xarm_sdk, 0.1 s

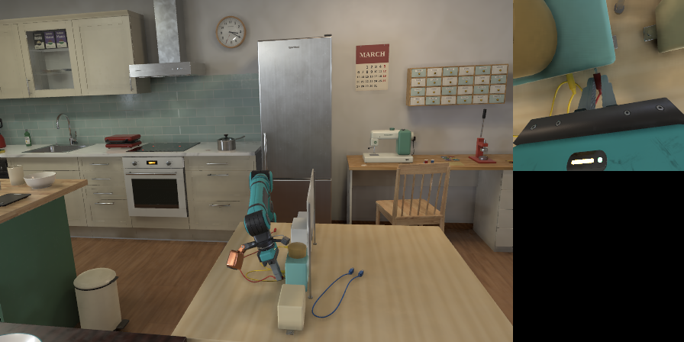R 1075 -102 49, 11 32 -94, 95 -31 0, 12. Base. Camera 2431 -341 776, -97 12 -22, 13 99 -4
arm.set_servo_cartesian([1074.6, -102.3, 48.6, 179.8, -19.6, 72.1])
arm.set_gripper_position(90)
base.move(0.0, 0.0, 0.0)

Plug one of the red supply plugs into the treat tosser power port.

arm.set_servo_cartesian([1077.1, -95.1, 48.9, 180.1, -20.7, 72.0])
arm.set_gripper_position(3)
base.move(0.0, -0.1, 0.0)
